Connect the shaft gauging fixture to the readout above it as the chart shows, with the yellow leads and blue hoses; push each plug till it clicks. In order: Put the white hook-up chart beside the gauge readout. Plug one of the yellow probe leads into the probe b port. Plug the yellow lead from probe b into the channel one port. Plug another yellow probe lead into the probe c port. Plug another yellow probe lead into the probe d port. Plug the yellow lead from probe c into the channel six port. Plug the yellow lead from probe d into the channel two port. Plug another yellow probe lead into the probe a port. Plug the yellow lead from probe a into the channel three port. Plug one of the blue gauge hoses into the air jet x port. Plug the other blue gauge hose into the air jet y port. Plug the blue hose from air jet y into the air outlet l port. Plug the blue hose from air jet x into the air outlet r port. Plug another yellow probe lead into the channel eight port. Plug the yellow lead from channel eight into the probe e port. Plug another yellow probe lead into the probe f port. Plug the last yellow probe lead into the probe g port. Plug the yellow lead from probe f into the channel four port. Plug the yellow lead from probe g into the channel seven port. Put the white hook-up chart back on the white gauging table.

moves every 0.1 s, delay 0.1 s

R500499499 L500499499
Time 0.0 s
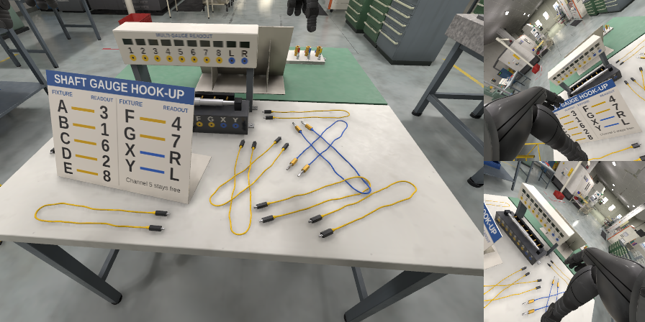C545 R523519359500600500489500599081t513490603i518589604m503590605r489590602l476588586e583499291 L432512336500600500511500401080t513510603i518411604m503410605r489410602l476412586e401488247 E493545

B500503499
B501511496
B503522492
R496499498 L496501498 B504533489
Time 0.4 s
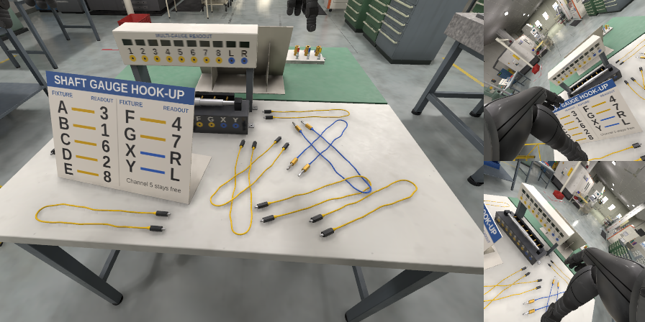C545 R523519359499600500489500599081t513490603i518589604m503590605r489590602l476588586e581499291 L432511336500600500511500401080t513510603i518411604m503410605r489410602l476412586e399488247 E493545

B505542486
B506551482
B508558480
B508563478
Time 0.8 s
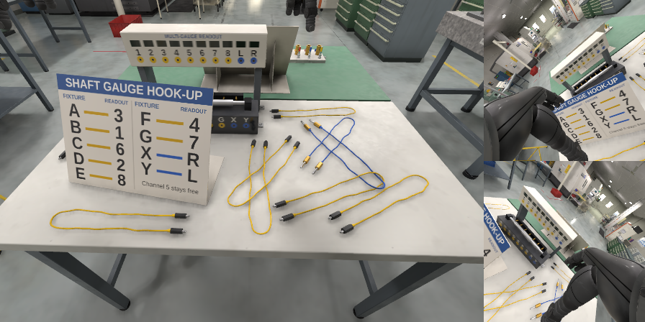C545 R523519359500600500489500599081t513490603i518589604m503590605r489590602l476588586e582499291 L432512336500600500511500401080t513510603i518411604m503410605r489410602l476412586e401488247 E493545

B509566477
B509567476
B509566477
B508563478
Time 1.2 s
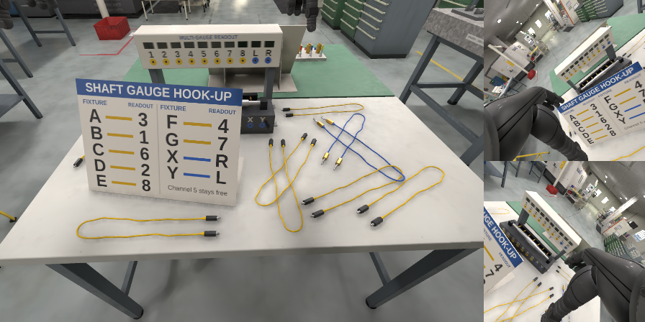C545 R523519359500600500489500599081t513490603i518589604m503590605r489590602l476588586e583499291 L432512336500600500511500401080t513510603i518411604m503410605r489410602l476412586e401488247 E493545

B507558480
B506551482
B505543485
B504533488
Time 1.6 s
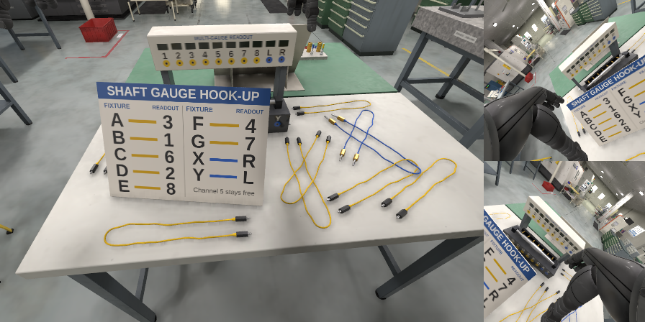C545 R523519359500600500489500599081t513490603i518589604m503590605r489590602l476588586e584499291 L432512336500600500511500401080t513510603i518411604m503410605r489410602l476412586e402488247 E493545

B503523492
R504500499 B501511496
hold
hold
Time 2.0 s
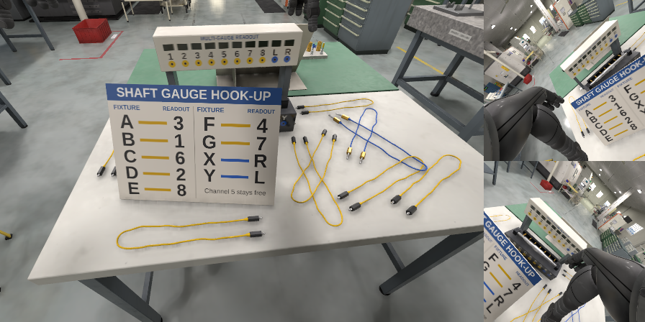C545 R524519359500600500489500599081t513490603i518589604m503590605r489590602l476588586e584500291 L433512335500600500511500401080t513510603i518411604m503410605r489410602l476412586e402488247 E493545

hold
hold
hold
E503503
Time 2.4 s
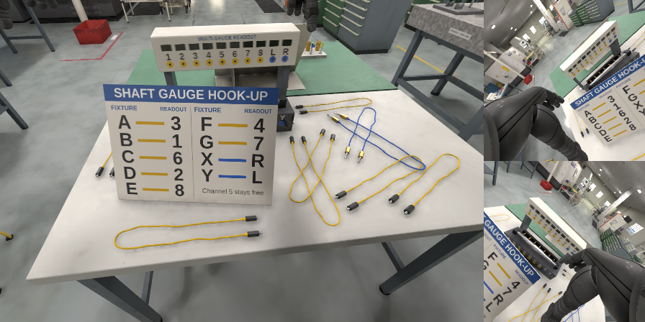C545 R523519359500600500489500599081t513490603i518589604m503590605r489590602l476588586e583499291 L432512336500600500511500401080t513510603i518411604m503410605r489410602l476412586e401488247 E493545

E514515
E526529
E530534
hold
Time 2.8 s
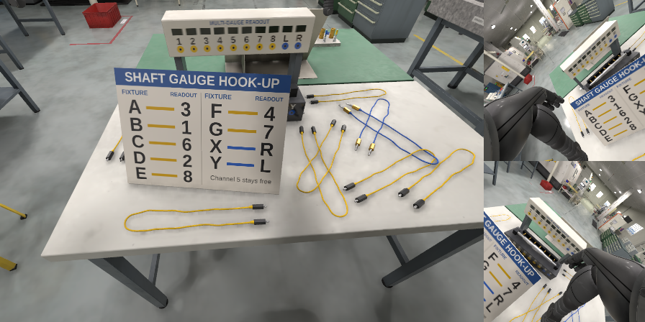C550 R533518358500600500496500600081t513490603i518589604m503590605r489590602l476588586e587498286 L440510342500600500504500400080t513510603i518411604m503410605r489410602l476412586e402487256 E498550

hold
hold
hold
hold
hold
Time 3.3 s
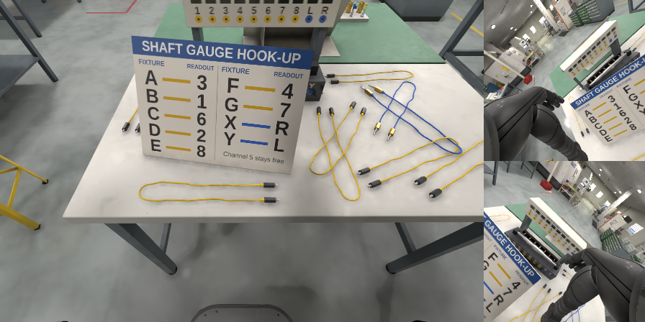C552 R538517357500600500500500600081t513490603i518589604m503590605r489590602l476588586e589497283 L445510345500600500500500400080t513510603i518411604m503410605r489410602l476412586e404486261 E500553

hold
R499498505502501503500t500504501i500496501m500496500r500496500l500497502e499498499 L491492499501498498500t500496501i500504501m500504500r500505500l500503502
R499497512505502507500t500510501i500490501m500490500r500490500l500493504e499497498 L479485499502495495500t500490501i500510501m500510500r500510500l500507504
R501503522507505512500t500511501i500488501m500488500r500488500l500491504e501499498 L462478498503492491500t500489501i500512501m500512500r500512500l500509504
R504510528509508516500t500506500i500495500m500490500r500490500l500495503e507507501 L447476496504489488500t500494500i500505500m500510500r500505500l500505503
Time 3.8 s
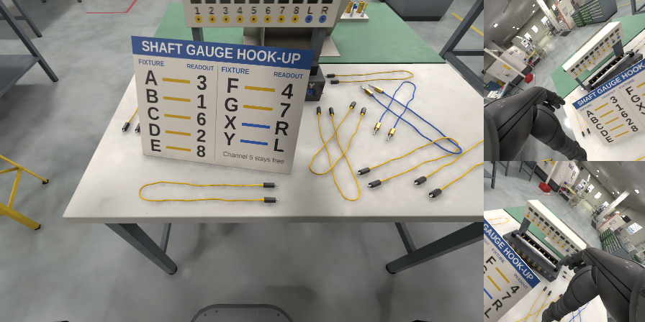C552 R537517361494600503502497600070t513498605i518580606m503581605r490581602l476582589e589497282 L440506345504600501504501400070t513502605i518420606m503419605r490419602l476418589e401487259 E500553

R508519533509511520500t500504500i500496500m500495500r500495500l500497501e512514504 L436477494504487486500t500496500i500504500m500505500r500505500l500503501
R510525534509512521500t500505500m500499500l500498501 L431480492505486484500t500495500m500501500l500502501e475516480
R512529533509512522500t500515500i500492500m500497500 L428484490505486483500t500485500i500508500m500503500e477514476
R513532531508512523500t500502500i500500499m500499500 L427487487505486482500t500498500i500500499m500501500e479514474
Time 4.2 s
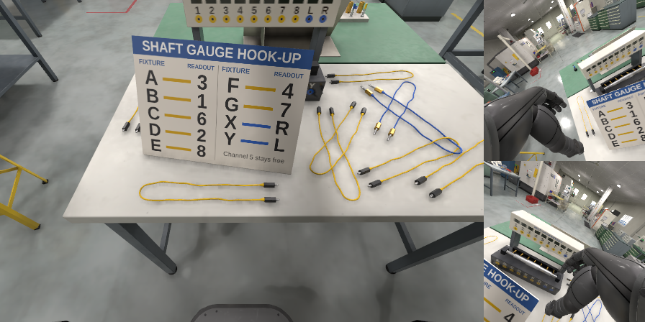C552 R539524372475596514516490598058t513505605i518575606m503576605r490576602l476578591e593501284 L420500344521598508518504402058t513495605i518425606m503424605r490423602l476422591e393492253 E500553

R514534527507511524500t500498500i500501500 L426492485505486481500t500502500i500499500e481514475
R515536525506511524500i500503500 L425496484505486481500i500497500e479519478
R514537521506510525500 L425502483504486480500
R514538518505509525500 L426507482504487480500e477528485
